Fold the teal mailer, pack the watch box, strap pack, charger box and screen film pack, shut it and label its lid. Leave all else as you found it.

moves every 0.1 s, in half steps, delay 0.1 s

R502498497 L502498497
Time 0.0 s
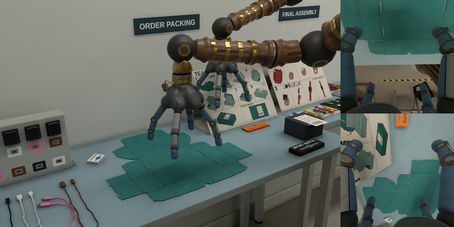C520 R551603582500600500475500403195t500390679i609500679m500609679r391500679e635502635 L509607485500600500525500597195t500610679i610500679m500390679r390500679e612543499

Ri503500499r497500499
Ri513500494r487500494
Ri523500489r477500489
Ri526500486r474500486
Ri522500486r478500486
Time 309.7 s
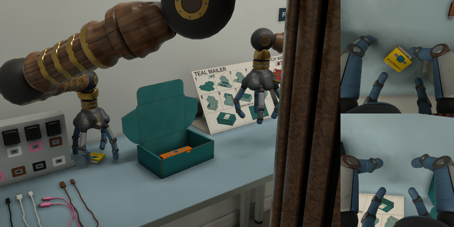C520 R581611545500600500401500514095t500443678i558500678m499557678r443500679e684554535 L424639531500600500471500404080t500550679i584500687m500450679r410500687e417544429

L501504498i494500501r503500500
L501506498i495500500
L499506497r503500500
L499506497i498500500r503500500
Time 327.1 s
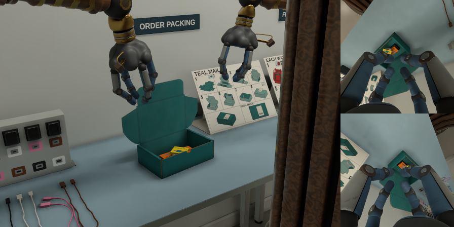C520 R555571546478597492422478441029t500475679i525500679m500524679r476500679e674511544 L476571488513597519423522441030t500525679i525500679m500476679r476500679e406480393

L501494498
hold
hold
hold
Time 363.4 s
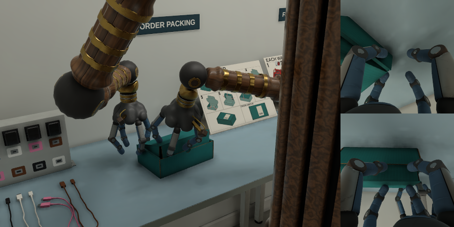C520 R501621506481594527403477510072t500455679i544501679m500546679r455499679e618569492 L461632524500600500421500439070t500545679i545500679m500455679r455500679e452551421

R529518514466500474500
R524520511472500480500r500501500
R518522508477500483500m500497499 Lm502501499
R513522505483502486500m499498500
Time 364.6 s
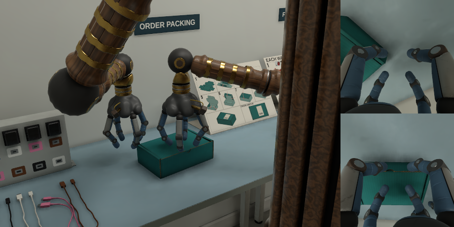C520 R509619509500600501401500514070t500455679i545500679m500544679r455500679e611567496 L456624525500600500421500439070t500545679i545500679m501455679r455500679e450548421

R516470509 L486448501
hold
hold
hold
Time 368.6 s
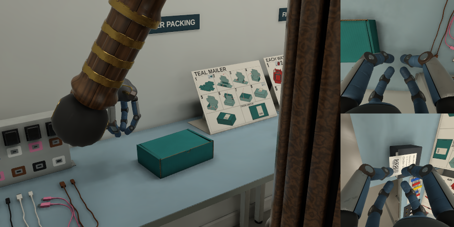C520 R654611561475588540528467590033t500474679i527500679m500526679r473500679e606573454 L456605501500600500484500401027t500524679i524500679m500477679r477500679e458557399

R500498500501502498500
hold
hold
hold
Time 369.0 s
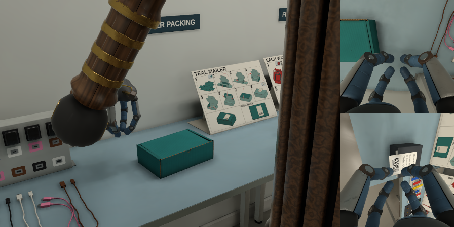C520 R654611561476588540528467590033t500474679i527500679m500526679r473500679e606573454 L456605501500600500485500401027t500524679i524500679m500477679r477500679e458557399

R498528503505498503500e501500489
R496556511510498506500e497500485
R494560510512500507500
R496552507510500506500
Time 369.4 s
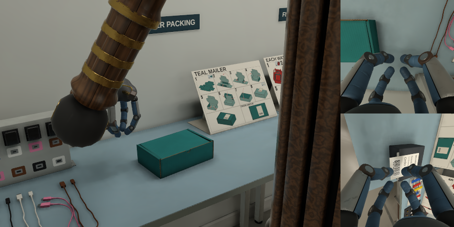C520 R653619563473586544528463589033t500474679i527500679m500526679r473500679e606573453 L456605501500600500485500401027t500524679i524500679m500477679r477500679e458558399

R497546505509500505500
R498540503507500504500
R495524504
R492508510
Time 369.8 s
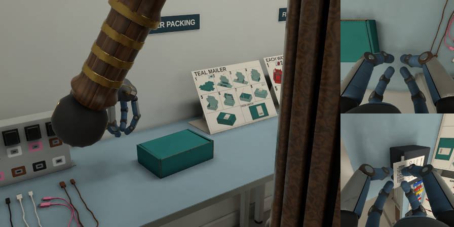C520 R652628564470582549530460586033t500474679i527500679m500526679r473500679e605573452 L456605501500600500485500401027t500524679i524500679m500477679r477500679e458558399

R490500517
R489498519
R493498512
hold
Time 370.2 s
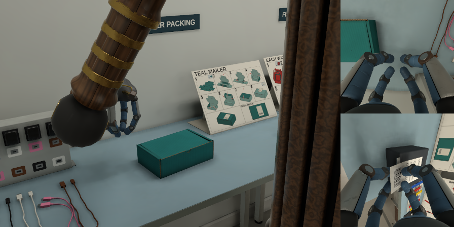C520 R650628568470582549530459586033t500474679i527500679m500526679r473500679e606573452 L456605501500600500485500401027t500524679i524500679m500477679r477500679e458558399

R501500498502500501500
hold
hold
R501498498t500503500i498500500m500497500r503500500
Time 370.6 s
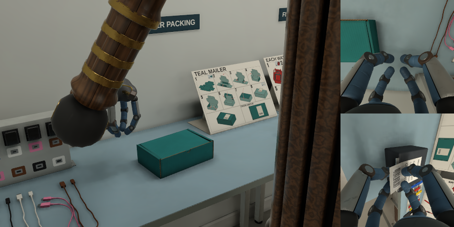C520 R650628568470582549530459586033t500474679i527500679m500526679r473500679e606573452 L456605501500600500485500401027t500524679i524500679m500477679r477500679e458558399

R502498497t500505500i495500500m500495500r505500500
R502498497t500505500m500495500r505500500
R502496497t500505500i495500500m500495500r506500500
Rt500505500i495500500m500494500r506500500
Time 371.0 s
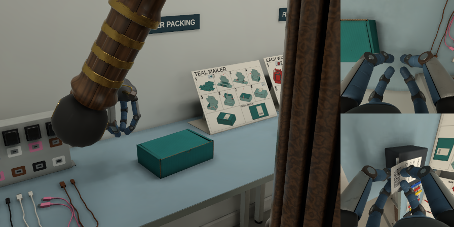C520 R650628568470582549530459586025t500478679i523500679m500523679r478500679e606573452 L456605501500600500485500401027t500524679i524500679m500477679r477500679e458558399

R502498497t500505500i495500500m500494500r506500500
R502498497t500506500i495500500m500499500r506500500
R502498497t500506500i499500500r506500500
R502498497t500506499r506500499
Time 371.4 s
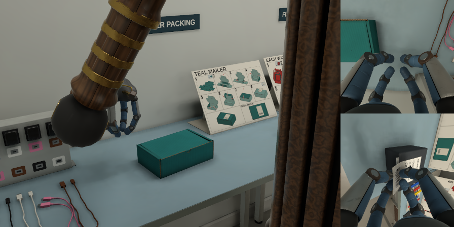C520 R650628568470581549530459586015t500485679i519501680m501520680r484500680e606573452 L456605501500600500485500401027t500524679i524500679m500477679r477500679e458558399

R502498497t500506499i500499499m499500499r507500499
R502498497t500506499r507500499
R502498497t500505500
R502498497t500503498i494499498m499494498r506499497
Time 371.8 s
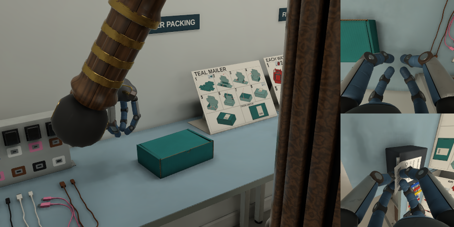C520 R650627567470582549530459586011t500490680i520501679m501520679r489501681e606573452 L456605501500600500485500401027t500524679i524500679m500477679r477500679e458558399

R502498497t500507495i488499494m500488494r512499492
Rt500511492i482499490m500482490r518498487
R502498497t500512492i482499490m499482490r519499487
R503492499t500511493
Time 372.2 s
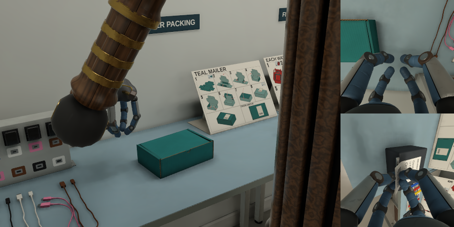C520 R650627567470581550530459586005t500491678i516503677m503515677r489501680e606573452 L456605501500600500485500401027t500524679i524500679m500477679r477500679e458558399

R499484502
R497474505t500511493i487497492m497488493r519500488
R495468509t500507496i493498497m497494497r513500493
R494466510m498495497
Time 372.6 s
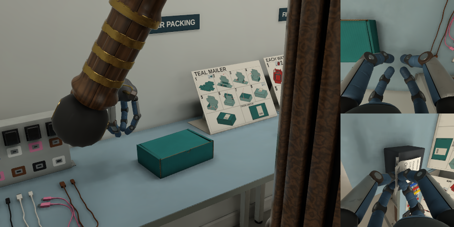C520 R650625568469582549530459586003t500490678i513502676m502513676r488500680e606573452 L456605501500600500485500401027t500524679i524500679m500477679r477500679e458558399

R494456510t500508496i494499497m499494497r514500492
R493452512t500509495i493499495m500493496r517501490
R490456513t500510495i491499495m500492496r517501490
R487462520t500510494i490498494m500491495r518500489 L501500498
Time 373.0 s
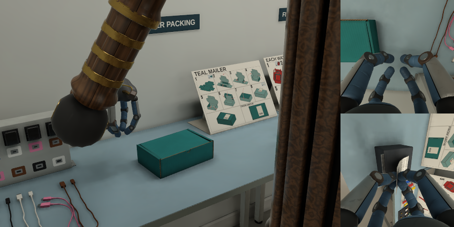C520 R648616571470582549530459586002t500491678i512501676m500512676r489500680e608574453 L456605501500600500485500401027t500524679i524500679m500477679r477500679e458557399

R484464525i491498495
R485462524
R490452517
R494442510502500501500i490498494m499490494r518499489
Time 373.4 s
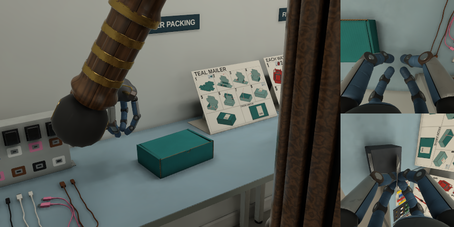C520 R644606577470582549530459586001t500491678i512501676m500512676r489501680e612574456 L456605501500600500485500401027t500524679i524500679m500477679r477500679e458558399

R497444505503500502500t500510494
R500462500
R501486498t500511493i489498493m500488493r520499487
hold
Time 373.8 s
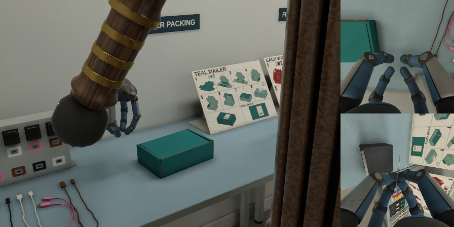C520 R644598577470581550530458586001t500491678i512501676m500512676r489501680e614574458 L456605501500600500485500401027t500524679i524500679m500477679r477500679e458558399

hold
hold
Rm499488493
hold
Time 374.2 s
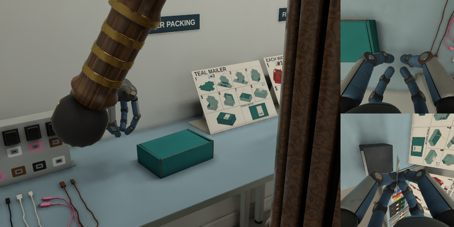C520 R644598578469581550530458586001t500492678i512501676m500512676r489501679e614574458 L456605501500600500485500401027t500524679i524500679m500477679r477500679e458558399

hold
hold
Re509500496
hold
Ri489498494
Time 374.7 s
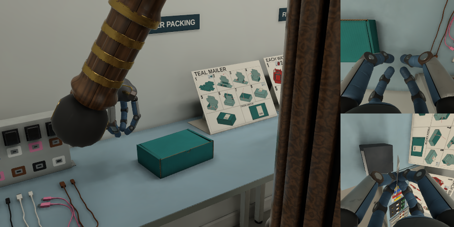C520 R644598578469581550530458586001t500492678i512501676m500512676r489501679e615574457 L456605501500600500485500401027t500524679i524500679m500477679r477500679e458557399

Re512500495
hold
hold
Re512500495
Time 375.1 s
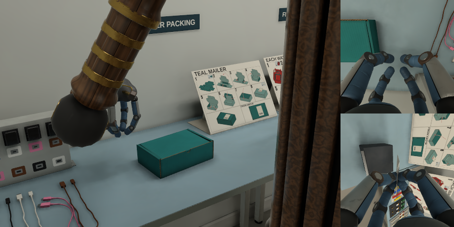C520 R644598577469581550530458586001t500491678i512501676m500512676r489501679e616574456 L456605501500600500485500401027t500524679i524500679m500477679r477500679e458557399

hold
hold
Re511500497
hold
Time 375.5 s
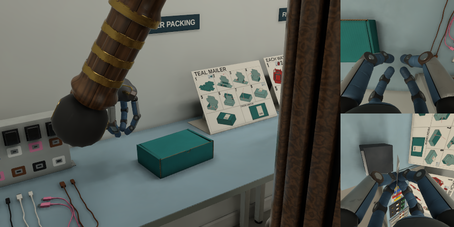C520 R644598577469581550530458586001t500491678i512501676m500512676r489501679e618574456 L456605501500600500485500401027t500524679i524500679m500477679r477500679e458557399

Re512500495
hold
hold
Re509500496
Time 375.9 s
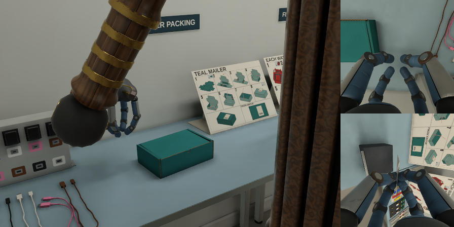C520 R644598578469581550530458586001t500491678i512501676m500512676r489501679e620574454 L456605501500600500485500401027t500524679i524500679m500477679r477500679e458557399

hold
Re512500495
hold
Re511500497
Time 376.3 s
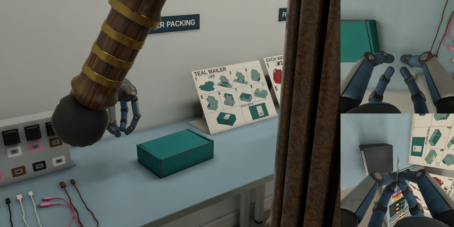C520 R644598577470581550530458586001t500491678i512501676m500512676r489501679e622574453 L456605501500600500485500401027t500524679i524500679m500477679r477500679e458558399

Ri490497494
Re512498495
hold
Re512500495
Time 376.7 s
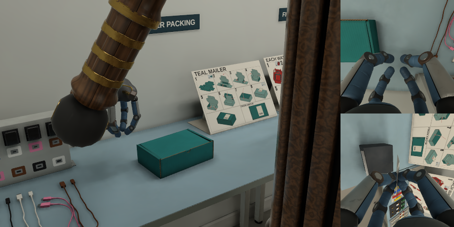C520 R644598577469581550530458586001t500491678i512501676m500512676r489501679e624574452 L456605501500600500485500401027t500524679i524500679m500477679r477500679e458557399

hold
R497498498e513498493
R475496484e514496471
R447496468e515494444
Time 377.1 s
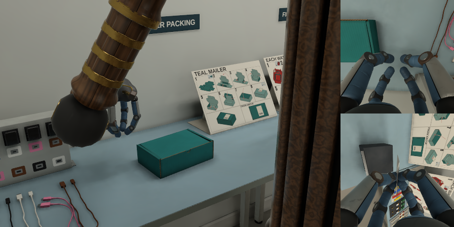C520 R643598577469581550530458586001t500491678i512501676m500512676r489501679e627573449 L456605501500600500485500401027t500524679i524500679m500477679r477500679e458557399

R424498467e515492435
R404500474
R398504482501500503500
R397504488504498505500
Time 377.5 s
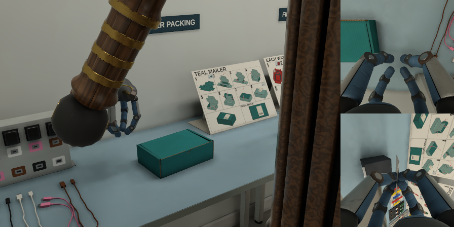C520 R628598572470581550530458586001t500491678i512501676m500512676r489501679e629572439 L456605501500600500485500401027t500524679i524500679m500477679r477500679e458557399

R397504491508496507500m499487492
R397502491510496508500
R397500491513496510500
R397500491515496510500
